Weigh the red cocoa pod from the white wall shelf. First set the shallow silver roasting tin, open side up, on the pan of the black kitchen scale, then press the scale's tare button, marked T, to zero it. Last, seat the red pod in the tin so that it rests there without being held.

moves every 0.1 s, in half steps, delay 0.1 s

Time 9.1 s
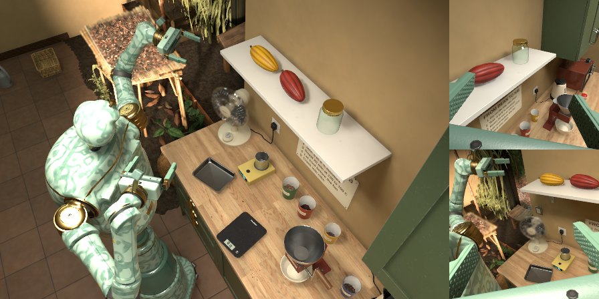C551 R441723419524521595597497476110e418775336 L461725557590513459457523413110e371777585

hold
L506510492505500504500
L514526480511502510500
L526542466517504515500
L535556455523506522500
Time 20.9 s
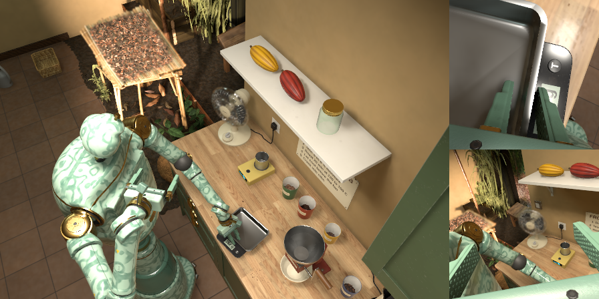C551 R441739419524521595597497476110e410786330 L502938454534587464427500432026e439853517

hold
hold
hold
L500498500
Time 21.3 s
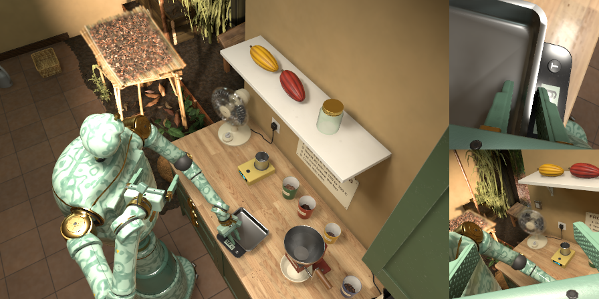C551 R441739419524521595597497476110e410786330 L502938454534587464427500432026e439853517

hold
hold
L499480502
L501458498500500500493
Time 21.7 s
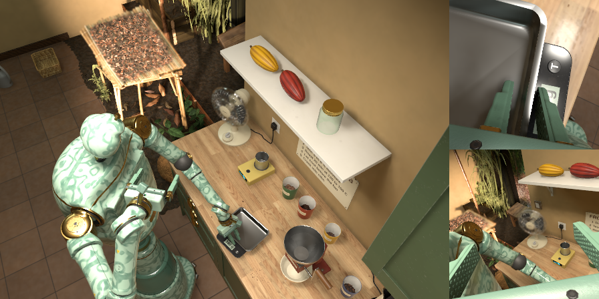C551 R441739419524521595597497476110e410786330 L502938454534587464427500432026e439853517

L503452486
L503456466500500500482
L506482443
L507512430
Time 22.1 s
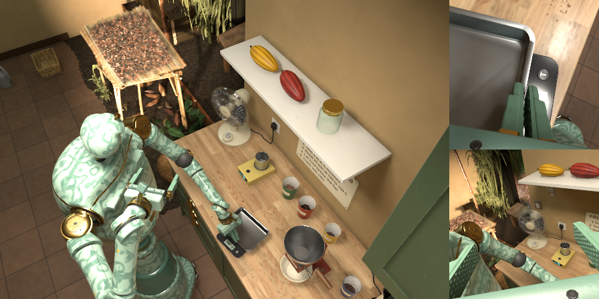C551 R441739419524521595597497476110e410786330 L503928451534587464427500432000e440852520

L506536447
L502550477
L500544496
L499530502
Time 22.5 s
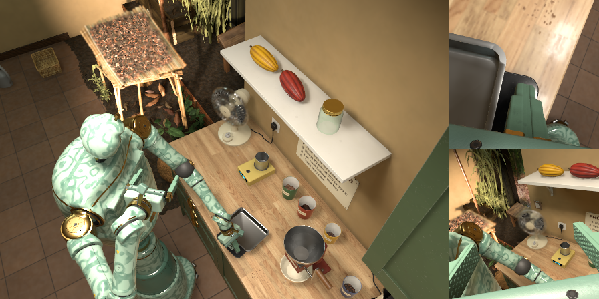C551 R441739419524521595597497476110e411786330 L504934440534587464427500432000e441852505

L499522502
L500518500
hold
hold
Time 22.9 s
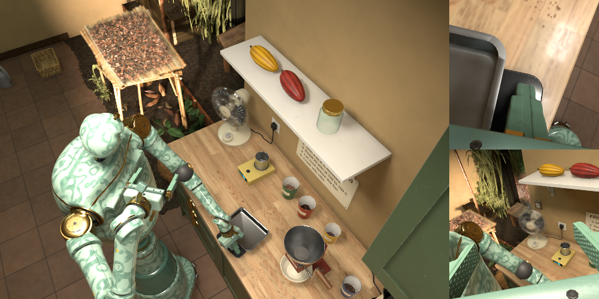C551 R441739420524521595597497477110e411786330 L504939440534586463427500431000e441851499

R510500498
L497514501
hold
hold
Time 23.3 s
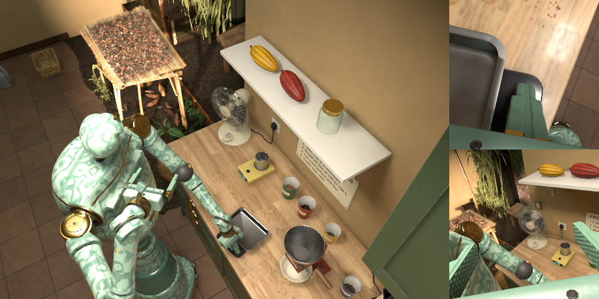C551 R441739420524521595597497476110e411786330 L504939440534586463427500432000e441851499

hold
R505492498e496490498 L497506501e504488491
R504476497e495472497 L498492499e507472490
R503462499e495458497 L498470499e504462497
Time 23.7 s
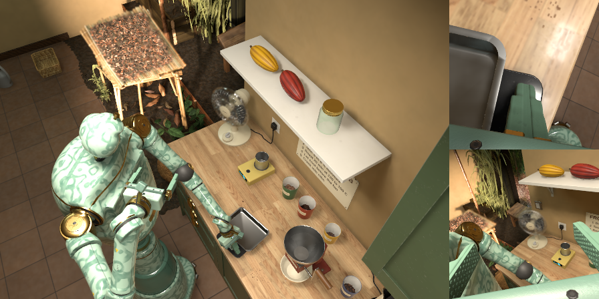C551 R441737419524521595597497476110e410785330 L504939440534586463427500432000e442850499

R500450500e496450498 L497450501e504458511
R495448502e498448499 L498446504e505456513
R496452503e498452499 L498452504e505456509
R500460500e496458498 L498460499e503456499
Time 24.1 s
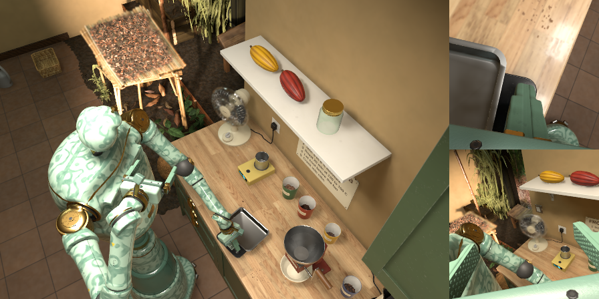C551 R441727419524521595597497477110e410775329 L504929440534587464427500431000e443841501

R501462498e496460498 L501462498e502458496
R500462500e498460499 L500460500e502460501
R497460501e498458499 L497460501e502458501
R496466503e495464497 L497466501e501456489
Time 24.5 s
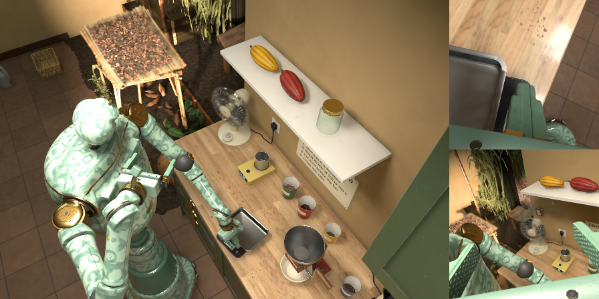C551 R442719419524521595597497476110e409765329 L504922440534587464427500431000e443832501

R499480502e493476496 L499480502e501464480
hold
hold
L501498498
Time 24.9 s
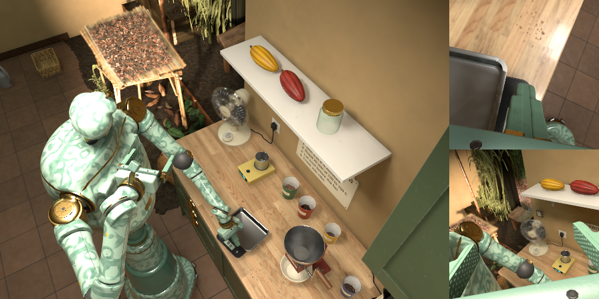C551 R441715419524521595597497476110e408760329 L504917440534587464427500431000e443825498

hold
hold
L503476512503502499510
L508452524504502497500
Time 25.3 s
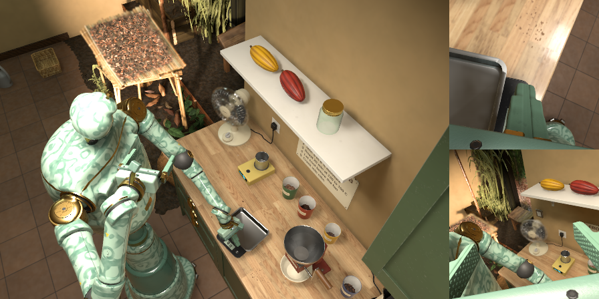C551 R441714419524521595597497476110e408760329 L504916440534587464427500432000e443825499

L513428537506502496500
L513412546508502497505
L515406552508502497500
L515404552508504497506
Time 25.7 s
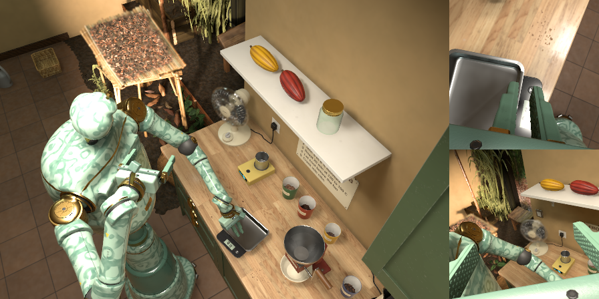C551 R442714419524521595597497476110e408760329 L507900448536588468426505433015e448823517

L514402549508504497500
L517404548509504495506
L518404549509504495500
L516404550508502497506
